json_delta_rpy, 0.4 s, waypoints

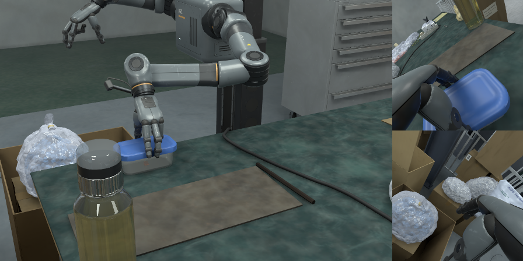R 539 24 253, 0 0 -100, 100 0 0, 96, tips 17 -13 122, 29 106 124, 6 107 125, -13 40 67. L 519 525 65, 7 3 -100, 1 -100 -3, 96, tips 17 12 122, 29 -107 123, 6 -106 125, -13 -40 67. Camera 924 1639 623, -41 -82 -40, -89 45 0

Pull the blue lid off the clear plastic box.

{"right": {"position": {"x": -0.1, "y": -0.2, "z": 0.1}, "thumb": {"thumb_x": 0.0, "thumb_y": 0.3, "thumb_z": 0.1}, "ring": {"ring_x": 0.1, "ring_y": 0.0, "ring_z": -0.1}}, "left": {"position": {"x": 0.9, "y": -0.8, "z": -0.7}, "rotation": {"roll": -0.6, "pitch": 0.2, "yaw": -0.1}, "grip": 0.85, "thumb": {"thumb_x": 0.1, "thumb_y": -12.2, "thumb_z": 2.9}, "index": {"index_x": -1.0, "index_y": 8.9, "index_z": 2.5}, "middle": {"middle_x": 0.0, "middle_y": 9.5, "middle_z": -0.2}, "ring": {"ring_x": 0.0, "ring_y": 0.0, "ring_z": -2.0}}}
